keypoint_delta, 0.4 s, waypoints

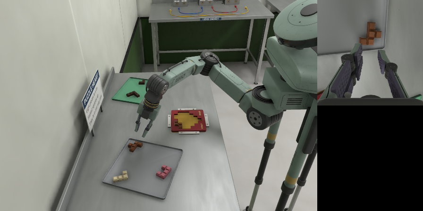R -114 768 902, -34 94 0, -89 -33 32, 29. Base. Camera 1712, -3 58 82, 100 5 0

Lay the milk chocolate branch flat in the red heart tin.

R410528459583498496581530505 B500500500
